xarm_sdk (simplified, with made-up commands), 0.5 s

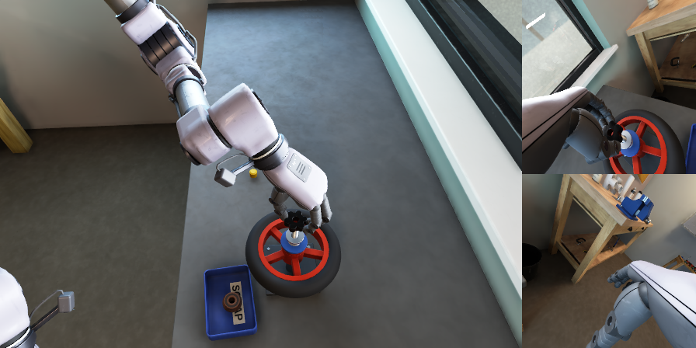R 619 68 81, 0 0 -100, 100 0 0, 96, tips 15 -12 123, 26 105 124, 5 106 125, -16 106 122, -40 102 103. L 501 511 207, 0 0 -100, -70 -72 0, 29, tips 14 -24 124, 22 -69 125, 5 -69 125, -12 -43 56, -28 -40 51. Base. Camera 789 349 735, -60 20 -77, 34 94 -1
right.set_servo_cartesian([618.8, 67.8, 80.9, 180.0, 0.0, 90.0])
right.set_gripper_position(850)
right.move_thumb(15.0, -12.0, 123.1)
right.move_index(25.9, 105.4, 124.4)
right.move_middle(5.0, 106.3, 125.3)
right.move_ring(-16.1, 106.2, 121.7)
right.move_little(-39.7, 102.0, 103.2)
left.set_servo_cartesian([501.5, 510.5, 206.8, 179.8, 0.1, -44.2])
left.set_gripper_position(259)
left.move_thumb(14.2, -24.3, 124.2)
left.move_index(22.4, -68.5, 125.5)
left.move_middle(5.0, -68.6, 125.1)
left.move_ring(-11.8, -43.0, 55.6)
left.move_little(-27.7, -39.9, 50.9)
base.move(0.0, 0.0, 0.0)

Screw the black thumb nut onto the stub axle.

right.set_servo_cartesian([618.8, 68.0, 81.0, 180.0, 0.0, 90.0])
left.set_servo_cartesian([503.5, 511.4, 199.7, 180.1, 0.0, -44.2])
left.set_gripper_position(131)
left.move_thumb(17.2, -51.8, 115.2)
left.move_index(21.4, -52.5, 120.6)
left.move_middle(5.0, -55.4, 120.1)
left.move_ring(-11.6, -42.5, 55.8)
left.move_little(-27.3, -39.5, 51.1)
